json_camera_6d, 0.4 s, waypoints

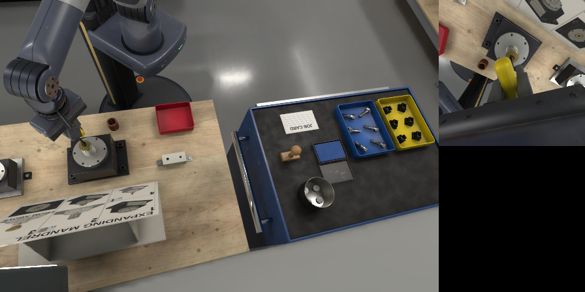R -377 -36 715, -14 38 92, -50 77 -39, 17. Base. Camera 936, 14 -37 -92
{"arm": {"position": [-0.377, -0.036, 0.715], "rotation": [0.857, 0.508, -0.082, -0.496, 0.774, -0.394], "gripper": 0.017}, "base": [0.000, 0.000, 0.000]}

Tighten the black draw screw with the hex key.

{"arm": {"position": [-0.377, -0.037, 0.713], "rotation": [0.398, 0.868, -0.297, -0.907, 0.324, -0.270], "gripper": 0.000}, "base": [0.000, 0.000, 0.000]}
